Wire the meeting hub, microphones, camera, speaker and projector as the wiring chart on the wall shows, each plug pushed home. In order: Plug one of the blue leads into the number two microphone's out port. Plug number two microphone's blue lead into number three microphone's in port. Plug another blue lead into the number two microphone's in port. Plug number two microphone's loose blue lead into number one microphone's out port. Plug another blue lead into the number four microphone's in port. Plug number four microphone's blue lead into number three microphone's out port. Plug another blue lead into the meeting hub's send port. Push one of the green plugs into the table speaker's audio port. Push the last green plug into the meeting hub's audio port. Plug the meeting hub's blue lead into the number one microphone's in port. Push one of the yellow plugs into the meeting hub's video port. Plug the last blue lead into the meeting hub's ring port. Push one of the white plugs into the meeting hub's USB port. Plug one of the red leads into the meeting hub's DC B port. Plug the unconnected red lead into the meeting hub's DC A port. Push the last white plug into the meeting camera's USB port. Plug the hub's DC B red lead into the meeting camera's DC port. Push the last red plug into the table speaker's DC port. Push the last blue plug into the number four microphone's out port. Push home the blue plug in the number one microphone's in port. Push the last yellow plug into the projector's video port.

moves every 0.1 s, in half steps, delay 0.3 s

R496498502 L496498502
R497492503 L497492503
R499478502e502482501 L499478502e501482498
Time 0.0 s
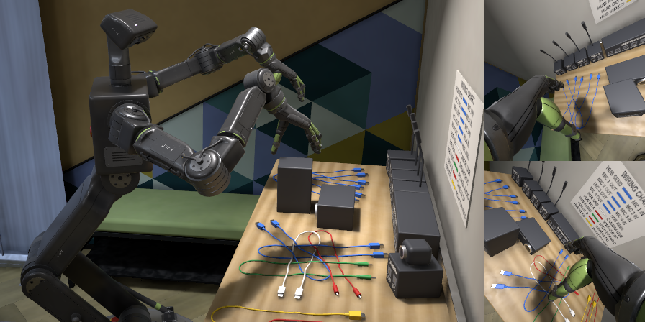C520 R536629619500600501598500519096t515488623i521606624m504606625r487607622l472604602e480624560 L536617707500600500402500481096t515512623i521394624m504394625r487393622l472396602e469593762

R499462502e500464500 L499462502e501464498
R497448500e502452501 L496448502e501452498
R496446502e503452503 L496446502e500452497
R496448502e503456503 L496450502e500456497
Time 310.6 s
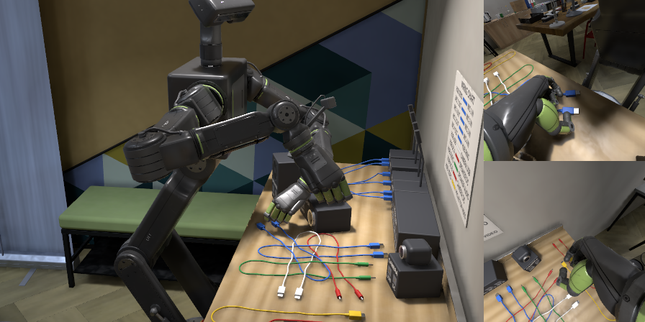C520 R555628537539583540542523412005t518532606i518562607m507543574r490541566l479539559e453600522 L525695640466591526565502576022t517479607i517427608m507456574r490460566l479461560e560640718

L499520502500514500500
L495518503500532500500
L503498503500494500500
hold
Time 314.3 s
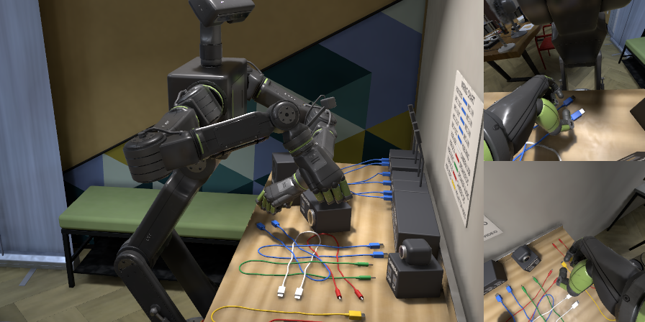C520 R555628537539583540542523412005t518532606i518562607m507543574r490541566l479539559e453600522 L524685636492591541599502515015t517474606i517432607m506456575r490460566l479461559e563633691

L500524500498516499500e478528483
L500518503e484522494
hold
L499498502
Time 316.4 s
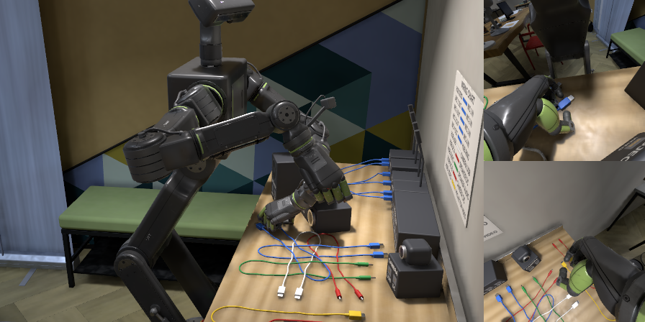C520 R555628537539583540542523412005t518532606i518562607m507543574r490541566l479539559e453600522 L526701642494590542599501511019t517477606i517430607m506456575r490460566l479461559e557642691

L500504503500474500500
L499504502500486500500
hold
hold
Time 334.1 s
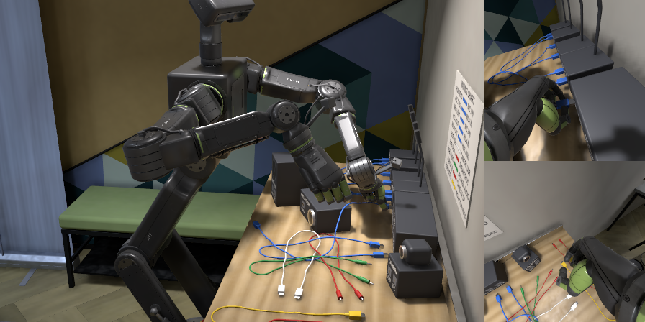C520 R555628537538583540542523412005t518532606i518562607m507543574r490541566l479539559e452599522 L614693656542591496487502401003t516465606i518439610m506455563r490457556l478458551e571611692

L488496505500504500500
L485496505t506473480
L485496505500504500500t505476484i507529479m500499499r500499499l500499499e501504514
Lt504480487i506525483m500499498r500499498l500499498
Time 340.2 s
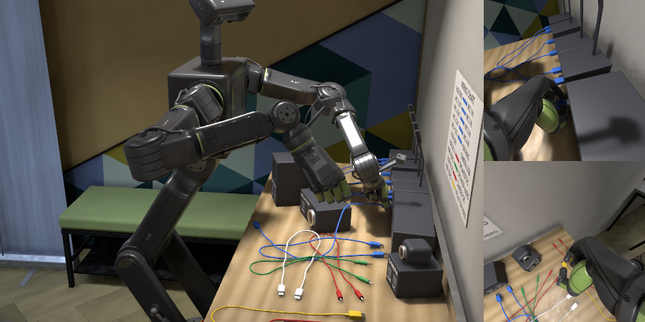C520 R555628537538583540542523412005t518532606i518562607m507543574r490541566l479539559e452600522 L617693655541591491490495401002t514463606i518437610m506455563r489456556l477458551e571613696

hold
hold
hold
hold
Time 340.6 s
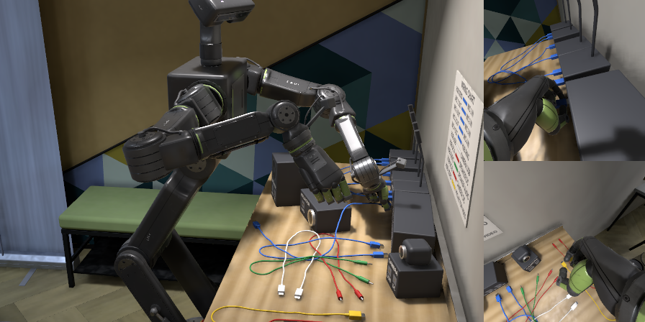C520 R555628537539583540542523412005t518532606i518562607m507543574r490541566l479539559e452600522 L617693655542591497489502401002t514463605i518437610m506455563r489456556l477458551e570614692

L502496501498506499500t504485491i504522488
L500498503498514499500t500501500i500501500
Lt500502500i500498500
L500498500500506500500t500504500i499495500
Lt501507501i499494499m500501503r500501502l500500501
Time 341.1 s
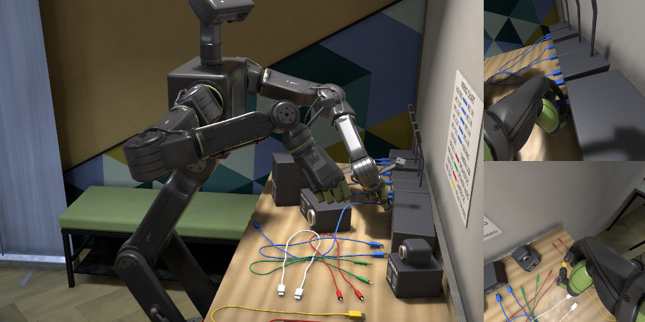C520 R555628537539583540542523412005t518532606i518562607m507543574r490541566l479539559e452600522 L617693655542591496487502401002t514463606i518438610m506455563r489456556l477458551e570614692

L496498502t503507501i500497498m500501507r501502505l501502505
L488500505500502500500t503504500i500501498m500502507r500501504l501501503
L479500509500506500500t502501500m500501507r500502506l501502505
L475500510500508500500m500500505r500500503l500500503
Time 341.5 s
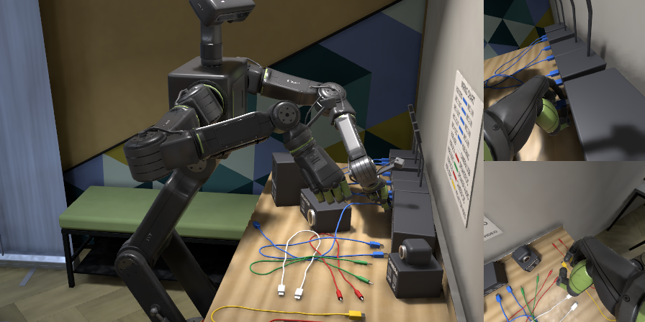C520 R555628537538583540542523412005t518532606i518562607m507543574r490541566l479539559e452600522 L617693655542591494482502402010t514469606i517432610m506456564r489457557l477458552e571613694

L475500510500508500500t501500500r500500502
L477502509500506500500r500500502l501500502
L479502509500506500500m500500501l501500501
hold
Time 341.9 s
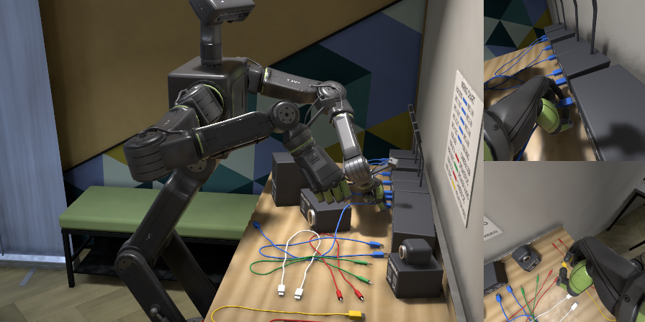C520 R555628537539583540542523412005t518532606i518562607m507543574r490541566l479539559e452600522 L613693656542591493478502402011t517471606i517434608m506457573r490459563l478460557e571613696

L495498503r500501501l500501501
hold
Lr500501501
Lr500500501
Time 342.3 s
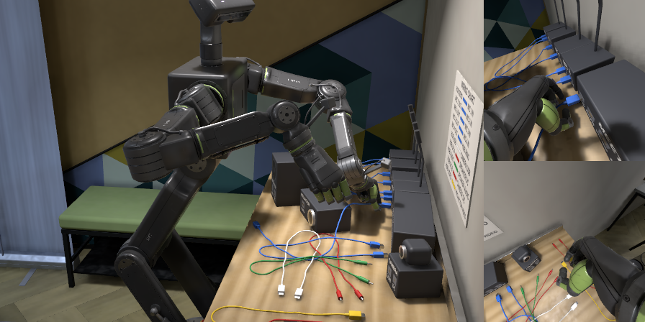C520 R555628537539583540542523412005t518532606i518562607m507543574r490541566l479539559e452600522 L610694657541591491475502403011t517471606i517434608m506457574r490459565l478461559e572612699

Lr500500501
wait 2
Lt500495501i501505500
L496498502
Lt500496500i501505500
Li500505500
Li500505500
L497498503t500503500i500505500
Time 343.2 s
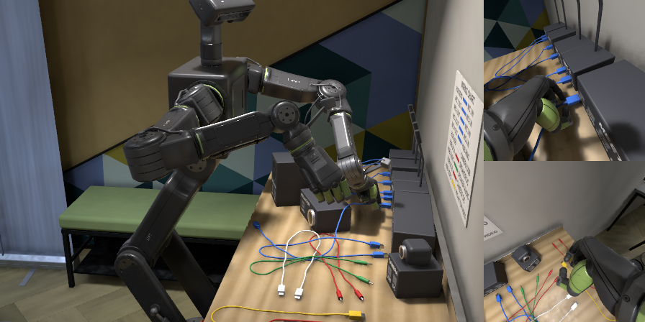C520 R555628537538583540542523412005t518532606i518562607m507543574r490541566l479539559e452600522 L610694657541591491475502403005t518467607i518438608m506457574r490460566l478461559e572612699

Lt500504500i501506500
L497498503i501506499
Li501506499
Lt500497499i500502498
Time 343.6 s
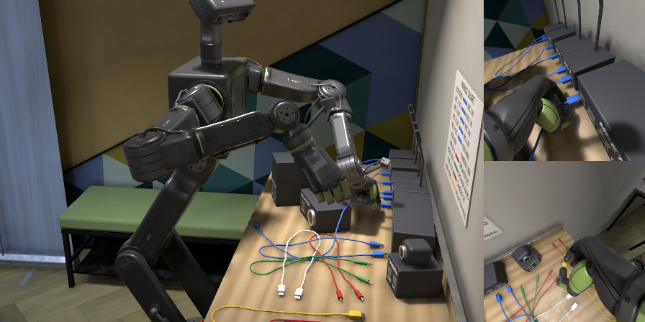C520 R555628537538583540542523412005t518532606i518562607m507543574r490541566l479539559e452600522 L609694657541591491475502403003t518468606i518444608m506457574r490460566l478461559e572612699

Lt501489496i502507495m500500498r500500498l501499498
L497498500t502482491i503513489m500500497r500500497
Lt502481490i503517488m500500497l501499497
Lt502480489i501518487m500500497r500500497
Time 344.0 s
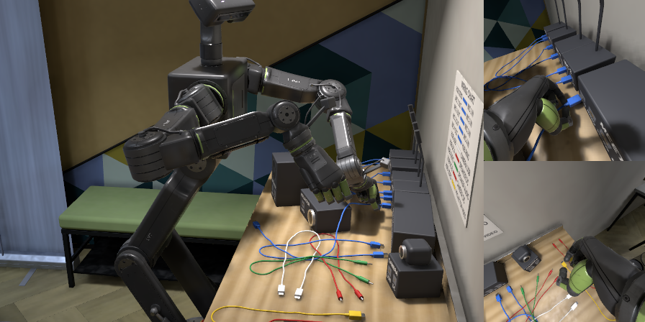C520 R555628537538583540542523412005t518532606i518562607m507543574r490541566l479539559e452600522 L609694657541591491475502403001t517468606i519449607m506457574r490460566l478461559e572612699

Li503518487m500500497r500500497l501500498
Lt503480489i504519486m500500497l500500498
Lt504482489i504519485m500500497r500500497l500500498
Lt505481489m500500497l500500498
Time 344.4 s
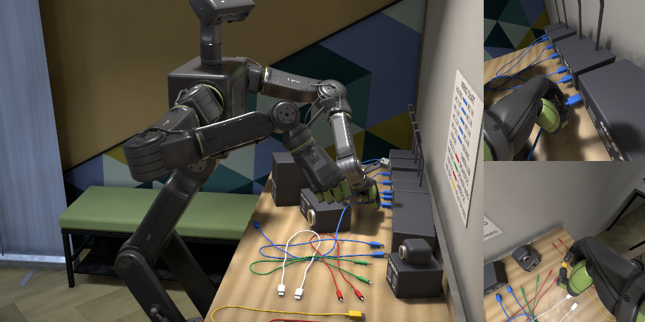C520 R555628537539583540542523412005t518532606i518562607m507543574r490541566l479539559e452600522 L609694657541591491475502403000t516461603i520451606m506457570r490460562l479460556e572612699

Li505519484m500500497r500499497l500499498
Lt505480488m500500497l500499498
L502498501t506478486i505521481m500499498r500499498
L504496501t507473480i507525475m500499498r500499498l500499499
L507496501500498500500t508472479i507526474l500499499
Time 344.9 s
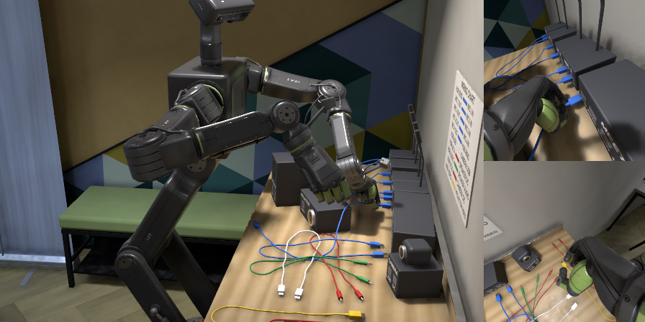C520 R555628537539583540542523412005t518532606i518562607m507543574r490541566l479539559e452600522 L609694657541591491475502403000t515460604i520452607m507457565r490459558l478459553e572612699

L511494499498496499500t509473478i507525474m500499499r500499499
L517494499498496499500t509473478r500499499
L520490496498494499500t510475477
L522486490498494499500t511477480i506521477
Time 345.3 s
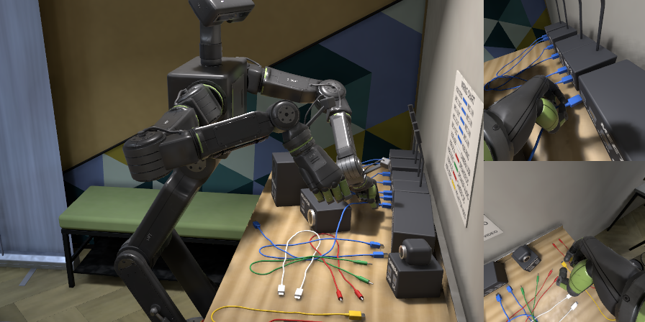C520 R555628537539583540542523412005t518532606i518562607m507543574r490541566l479539559e452600522 L609694658541591492476502403000t514457604i520454606m507456563r490458556l478458551e572612699

L525482487498496499500t511480482i505518481
L529484488498496499500t511480482
L533484489500496497500t511480482
L536484489500496497500
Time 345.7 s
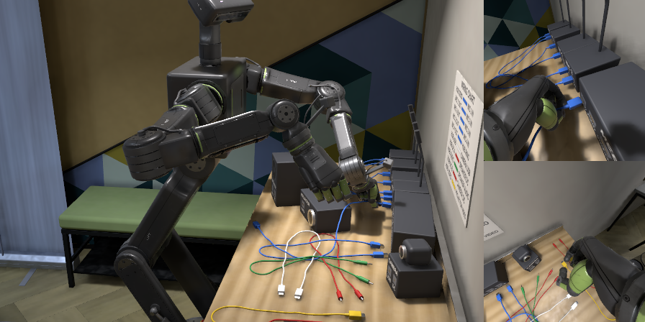C520 R555628538539583540542523412005t518532606i518562607m507543574r490541566l479539559e453600522 L610694659541591494480502402000t512450602i521459602m507455563r490457556l478458551e571613698

L540484487500496497500
L542484486498496499500
L542482489
hold
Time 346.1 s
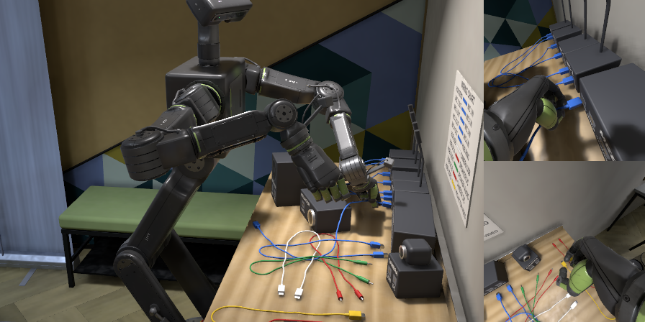C520 R554628538539583540542522412005t518532606i518562607m507543574r490541566l479539559e452600522 L610694658541591495482502402000t512450602i521459602m507455563r490457556l478458551e571613697

L543480493
hold
hold
L544478495498496496500
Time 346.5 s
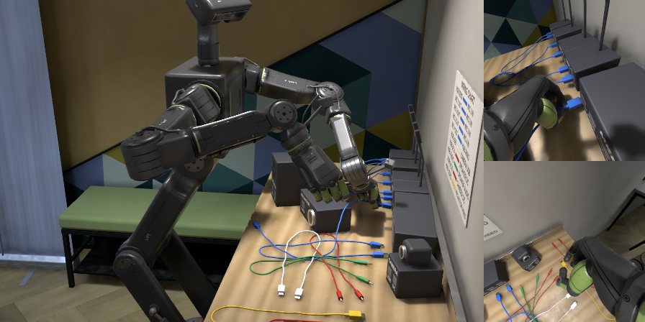C520 R554628537539583540542523412005t518532606i518562607m507543574r490541566l479539559e453599522 L610695657540591495483502401000t512450602i521459602m507455563r490457556l478458551e571614696

hold
Li505517483
hold
hold
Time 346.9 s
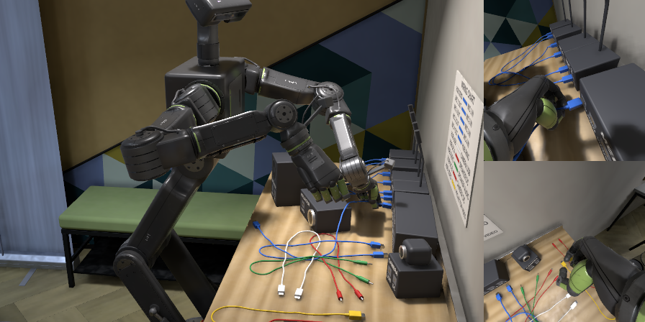C520 R554628537539583540542523412005t518532606i518562607m507543574r490541566l479539559e453599522 L610694657541591494483502401000t512450601i521460601m507455563r490457556l478458551e571614696

L545482497
L545484497
L544486498
hold
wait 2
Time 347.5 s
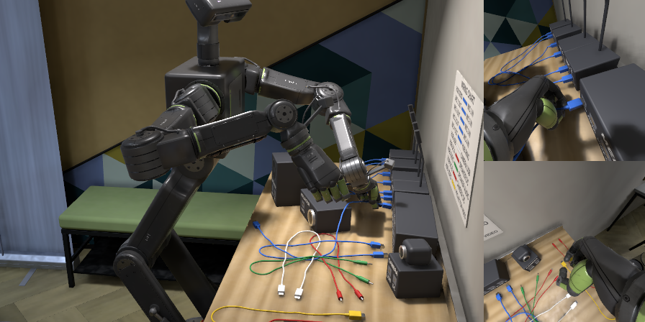C520 R554628537539583540542523412005t518532606i518562607m507543574r490541566l479539559e453599522 L610695657541591494483502401000t512449601i521461601m507455563r490457556l478458551e571614696

L544480498i504515484
hold
hold
hold
Lt511481483
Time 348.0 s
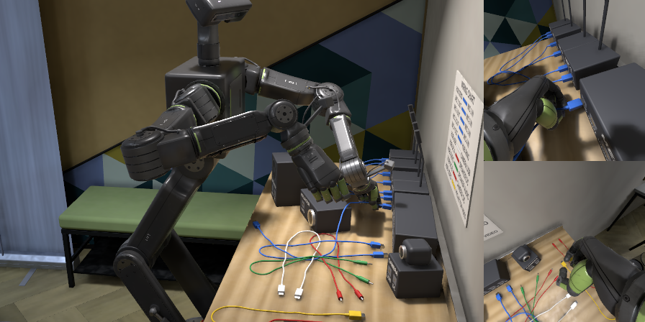C520 R554628537539583540542523412005t518532606i518562607m507543574r490541566l479539559e453599522 L610695657541591494483502402000t512449601i521461600m507455563r490457556l478458551e571614696

L543478500i505515485
hold
L544478501
L544478501
hold
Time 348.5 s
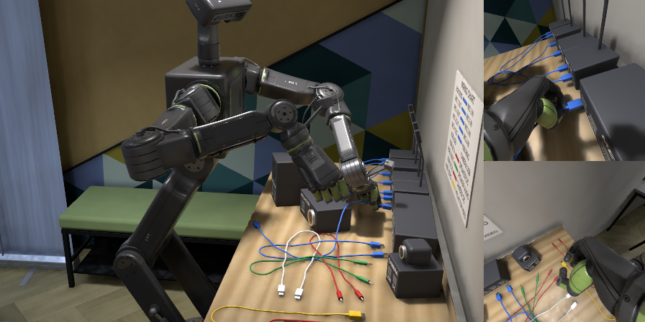C520 R554628537539583540542523412005t518532606i518562607m507543574r490541566l479539559e453599522 L610695657541591494483502402000t512449601i521462600m507455563r490457556l478458551e571614695

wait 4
L544480504
hold
Li504514486
hold
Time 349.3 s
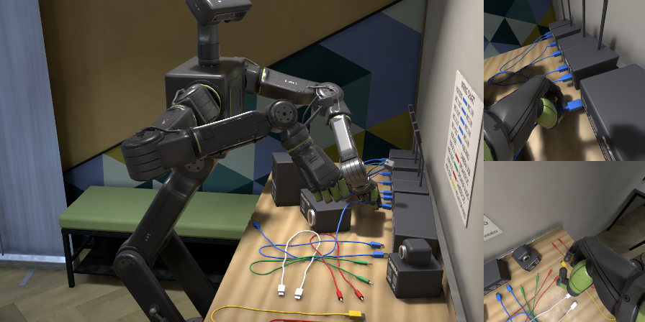C520 R554628537539583540542523412005t518532606i518562607m507543574r490541566l479539559e453599522 L610695656541591494482502402000t512449601i521462600m507455563r490457556l478458551e571614695

hold
hold
hold
hold
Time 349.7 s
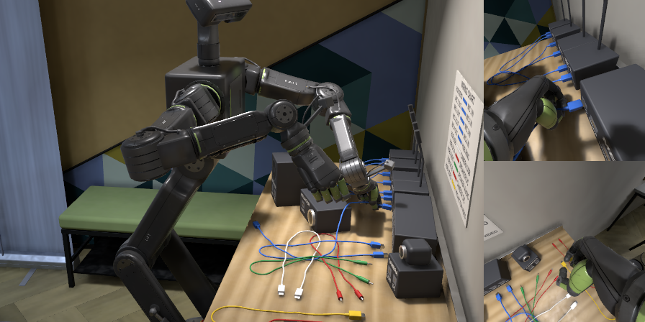C520 R554628537539583540542523412005t518532606i518562607m507543574r490541566l479539559e453599522 L610695657541591494482502402000t512449601i521463600m507455563r490457556l478458551e571614696

hold
L544480504
hold
hold
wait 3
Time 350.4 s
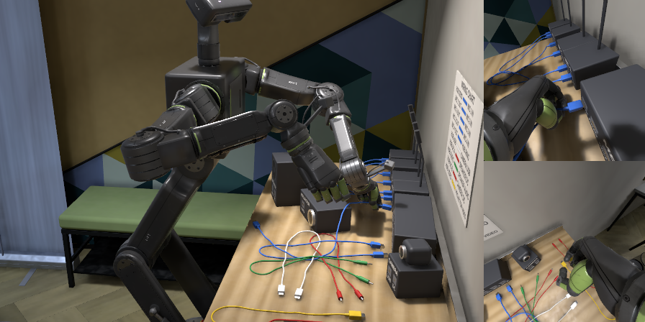C520 R554628537539583540542523412005t518532606i518562607m507543574r490541566l479539559e453599522 L610695657541591494482502402000t512449600i521463600m507455563r490457556l478458551e571614696

hold
hold
L543480503
Lt511482484
L543480500
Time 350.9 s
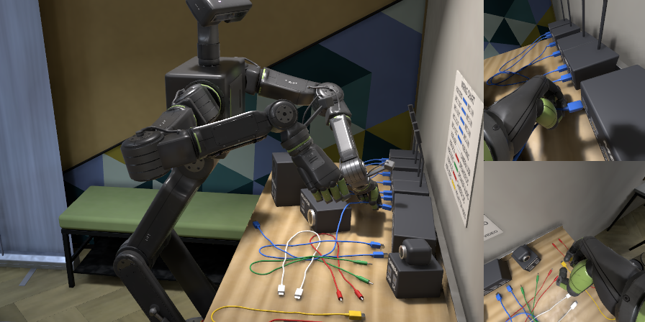C520 R554628537539583540542523412005t518532606i518562607m507543574r490541566l479539559e453599522 L610695657541591494482502402000t512449600i521463600m507455563r490457556l478458551e571614696

hold
hold
hold
hold
